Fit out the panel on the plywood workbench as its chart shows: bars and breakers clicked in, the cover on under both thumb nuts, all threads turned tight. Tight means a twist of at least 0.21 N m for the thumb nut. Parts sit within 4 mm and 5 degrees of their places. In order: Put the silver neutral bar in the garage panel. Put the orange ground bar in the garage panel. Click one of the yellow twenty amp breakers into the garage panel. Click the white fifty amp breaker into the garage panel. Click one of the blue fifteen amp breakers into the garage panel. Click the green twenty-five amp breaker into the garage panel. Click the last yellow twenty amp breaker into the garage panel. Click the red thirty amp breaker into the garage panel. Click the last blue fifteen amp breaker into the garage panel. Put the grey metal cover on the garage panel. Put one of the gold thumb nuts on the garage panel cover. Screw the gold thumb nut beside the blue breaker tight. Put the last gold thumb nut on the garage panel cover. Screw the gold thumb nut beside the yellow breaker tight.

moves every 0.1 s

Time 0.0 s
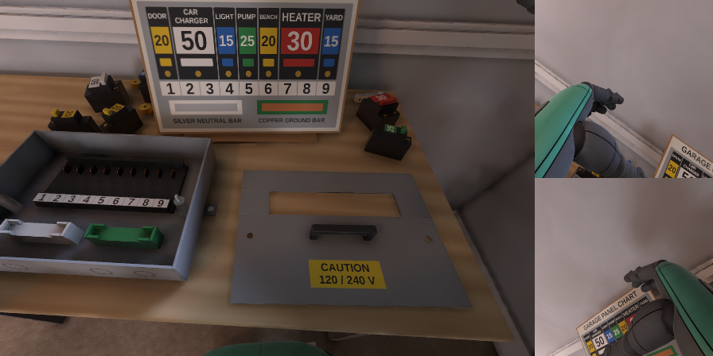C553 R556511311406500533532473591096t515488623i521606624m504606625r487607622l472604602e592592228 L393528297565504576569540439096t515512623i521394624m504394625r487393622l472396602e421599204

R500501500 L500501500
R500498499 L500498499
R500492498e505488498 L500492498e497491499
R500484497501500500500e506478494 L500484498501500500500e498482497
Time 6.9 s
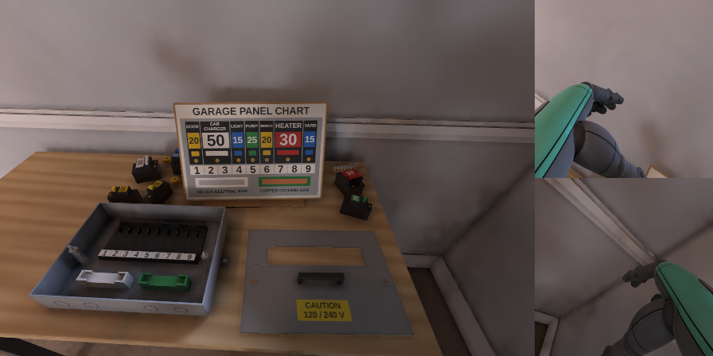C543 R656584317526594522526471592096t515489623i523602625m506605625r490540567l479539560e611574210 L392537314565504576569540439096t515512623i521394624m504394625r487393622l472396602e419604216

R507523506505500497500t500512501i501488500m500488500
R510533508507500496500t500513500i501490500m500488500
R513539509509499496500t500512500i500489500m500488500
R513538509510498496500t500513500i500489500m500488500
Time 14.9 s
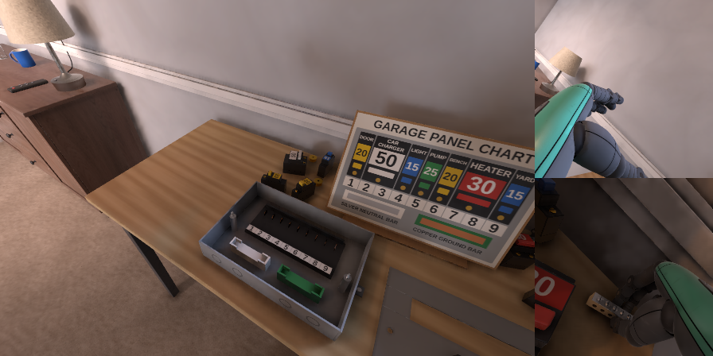C543 R672629331504599515529484594007t515535624i524557625m506557625r490540564l479539557e616572235 L392537314565504576569540439096t515512623i521394624m504394625r487393622l472396602e419604216

Rt501517494i498491497m500492497r500500497l501500498
Rr500500497l500500498
Rr500500497l500500498
Rt502517494r500500497l500500498e498504501
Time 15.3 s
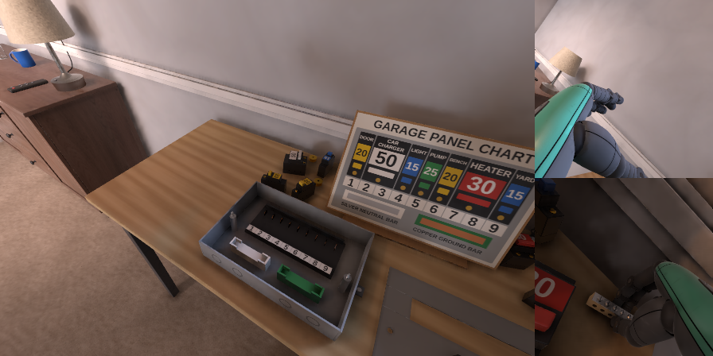C543 R672628331504599515529484594007t515535624i524557625m507557625r491540560l479539555e616572235 L392537314565504576569540439096t515512623i521394624m504394625r487393622l472396602e419604216

R501500500e491514505
Rm499492496r499501498l500501498e484522510
Re481524514
R501501499e480522518
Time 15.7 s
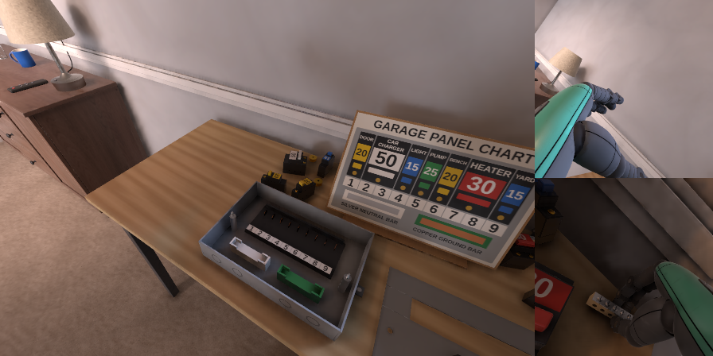C543 R672628331504599515529484594007t515535624i524557625m507557625r490541558l479540552e610579238 L392537314565504576569540440096t515512623i521394624m504394625r487393622l472396602e419604216

Rr500501499l500501499e480519520
Re482514519
hold
Rr500501499l500501499
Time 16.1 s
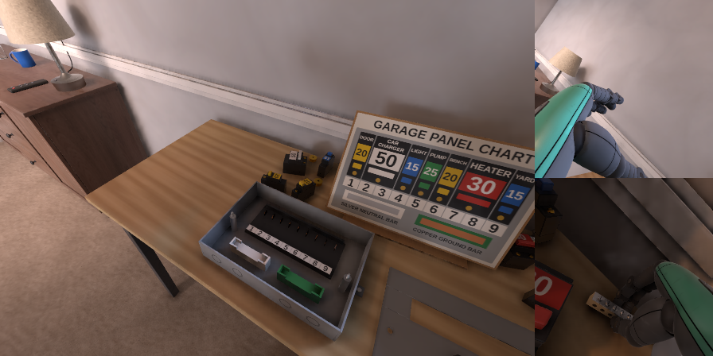C543 R672629331504599515529484595007t515535624i524557625m507557625r490541557l478541551e603586245 L392537314565504576569540439096t515512623i521394624m504394625r487393622l472396602e419604216

hold
hold
R500494500
R500486500
R500474500
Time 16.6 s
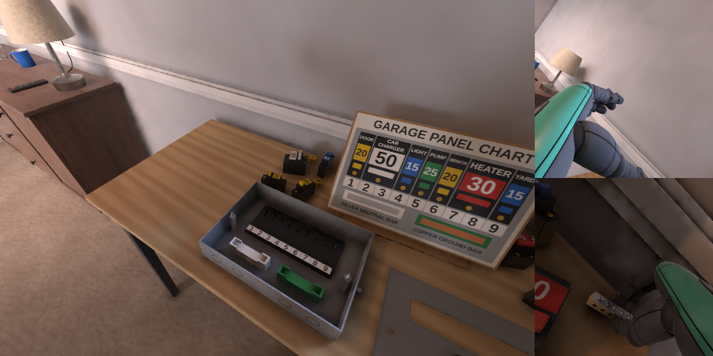C543 R672627331504599515529484595007t515535624i524557625m507557625r490542556l478542551e604585245 L392537314565504576569540439096t515512623i521394624m504394625r487393622l472396602e419604216

R500463500
R500449500
R500439499
R499433499
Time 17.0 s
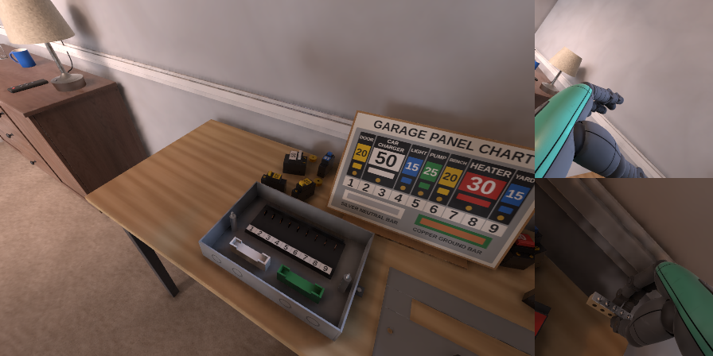C543 R672607331505599515529484595007t515535624i524557625m507557625r490542556l478542551e607582243 L392537314565504576569540439096t515512623i521394624m504394625r487393622l472396602e419604216

R500430499
R500429500
R499429500
R497430500
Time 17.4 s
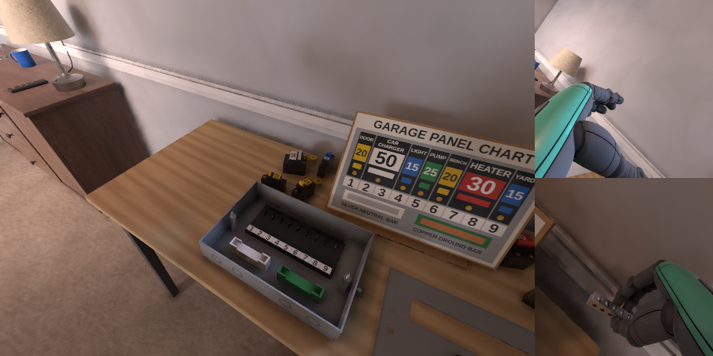C543 R672582331504599515529484594007t515535624i524557625m507557625r490542556l478542551e614571246 L392537314565504576569540440096t515512623i521394624m504394625r487393622l472396602e419604216

R491434500501501500500
R469453502504502498500
R446475505507502496500
R431493506508502494500
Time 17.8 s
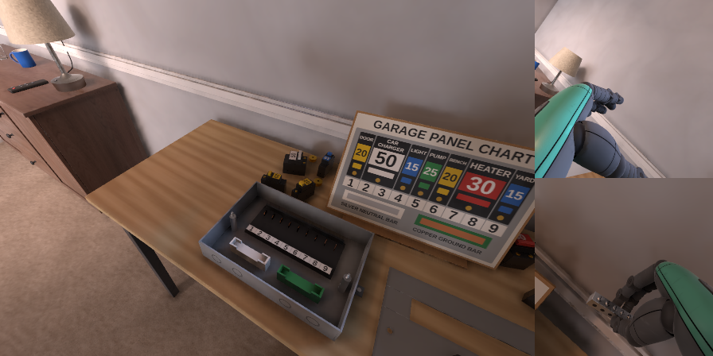C543 R661558332508598519530479593007t515535624i524557625m507557625r490542556l478542551e615569246 L392537314565504576569540440096t515512623i521394624m504394625r487393622l472396602e419604216

R427498507509503494500
R426503506508503495500
R427506506508503497500
R428512505506502499500
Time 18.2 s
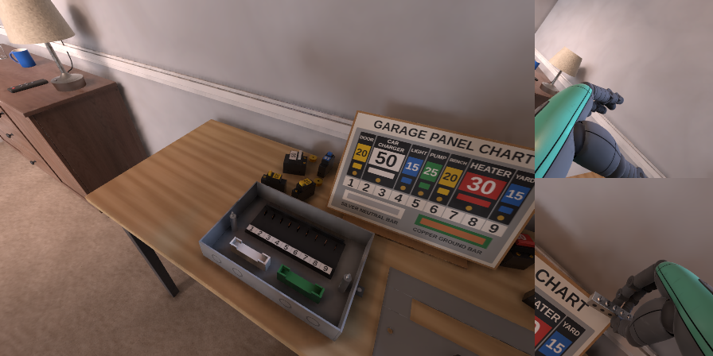C543 R633558335517594530532466588007t515535624i524557625m507557625r490542556l478542551e607583243 L392537314565504576569540439096t515512623i521394624m504394625r487393622l472396602e419604216

R429517505505502501500
R430521504504502503500
R431522503504502504500
R432522503503501504500
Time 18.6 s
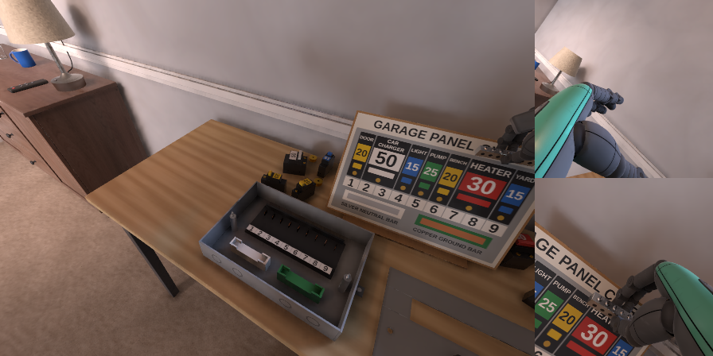C543 R605565337516592535536461585007t515535624i524557625m507557625r490542556l478542551e599591241 L392537314565504576569540439096t515512623i521394624m504394625r487393622l472396602e419604216

R432522502503501503500
R433525501502501504500
R435529498501502504500
R437531496500502505500
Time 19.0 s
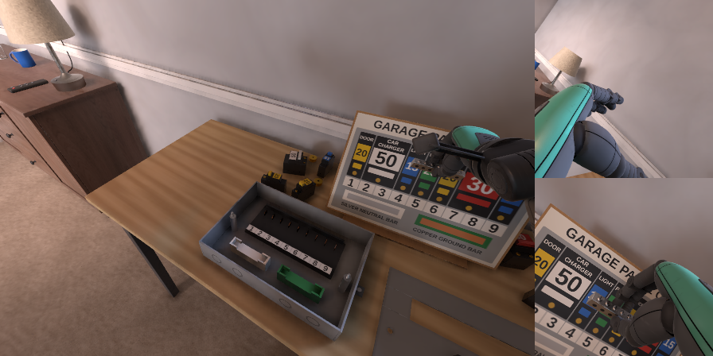C543 R578574337513592538540460583007t515535624i524557625m507557625r490542556l478542551e591596241 L392537314565504576569540440096t515512623i521394624m504394625r487393622l472396602e419604216

R437533494500501505500
R438534493499501505500
R438535493499501505500
R438535494499501505500i499492497r500501500
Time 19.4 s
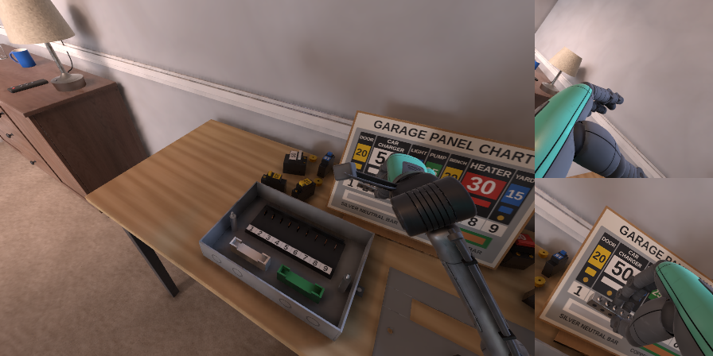C543 R553587334508593537545463582007t515535624i524557625m507557625r490542556l478542551e581602240 L392537314565504576569540440096t515512623i521394624m504394625r487393622l472396602e419604216

R437534493498501505500e468511506
R437532491496502504500e465509510
R436530490494502502500
R435527488493502501500
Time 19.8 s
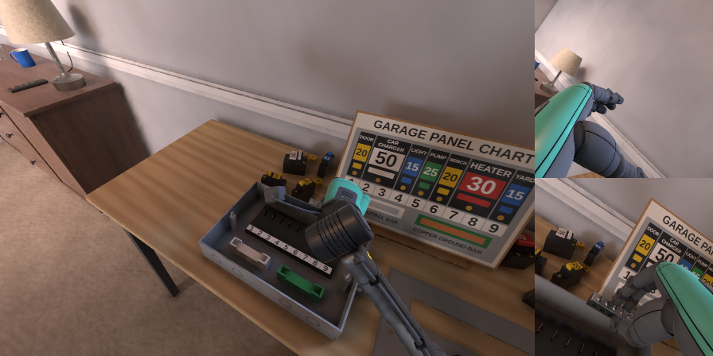C543 R528600331505594533548469582007t516535624i525556625m507557625r490543556l478542551e567606243 L392537314565504576569540440096t515512623i521394624m504394625r487393622l472396602e419604216

R434524486491502500500
R435523486490502499500
R437522486490502499500e451496515
R445519488492502499500e464493519
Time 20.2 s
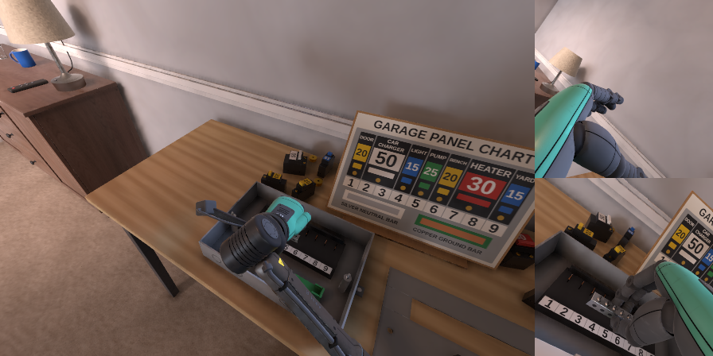C543 R502609325507598521551479583007t516535624i525556625m507557625r490543556l478542551e547606247 L392537314565504576569540440096t515512623i521394624m504394625r487393622l472396602e419604216

R456515490493502499500e476491523
R471511494495501500500e486491520
R482508496497501500500e491494513
R491504498498500500500e495497507
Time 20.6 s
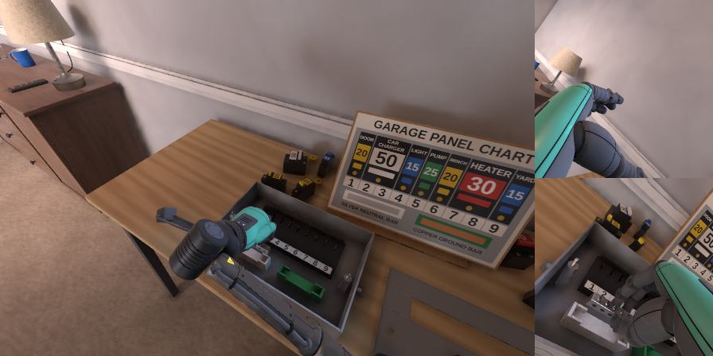C543 R488613321509599514552483584007t516535624i525556625m507557625r490543556l478542551e540603254 L392537314565504576569540440096t515512623i521394624m504394625r487393622l472396602e419604216

Rt503517494
R500501500
R501501500500500501500
hold
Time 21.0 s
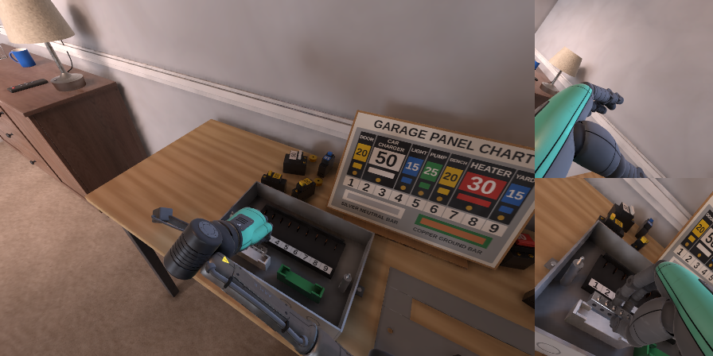C543 R487613321509599513552484584007t516535624i525556625m507557625r490543556l478542551e539603255 L392537314565504576569540439096t515512623i521394624m504394625r487393622l472396602e419604216

hold
R501503500498500501500e501499504
R501506500496499502500e503498506
R501507501495499502500e504498507
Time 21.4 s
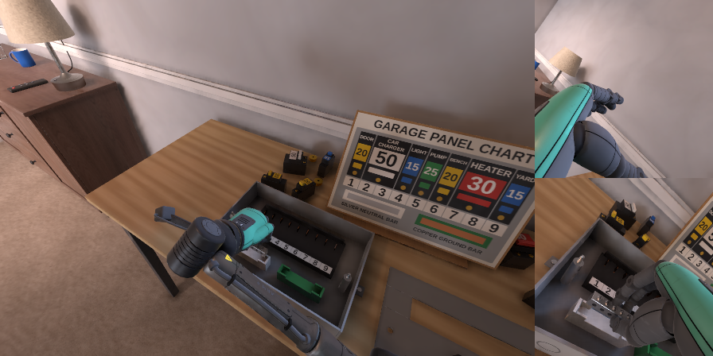C543 R488614321507599511552487584007t516535624i525557625m507557625r490543556l478542551e540603255 L392537314565504576569540439096t515512623i521394624m504394625r487393622l472396602e419604216

R501506500496499502500e504498507
R501506500e505498507
R501507500e505498506
R500508500499500500500e503499503
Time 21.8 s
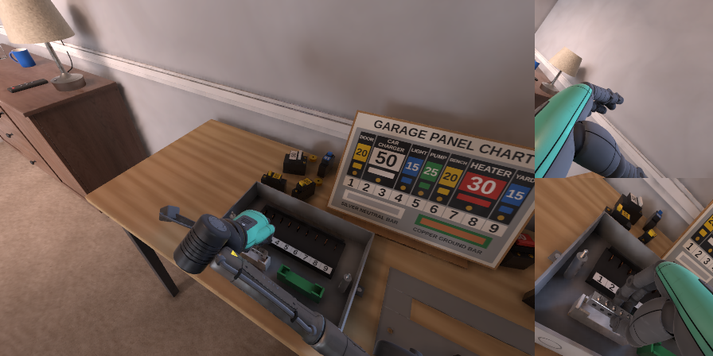C543 R488617321505600507552491585007t516535624i525557625m507557625r490543556l478542551e543602257 L392537314565504576569540440096t515512623i521394624m504394625r487393622l472396602e419604216

R500508500e501500501
R500508500
R500509500
R500509500
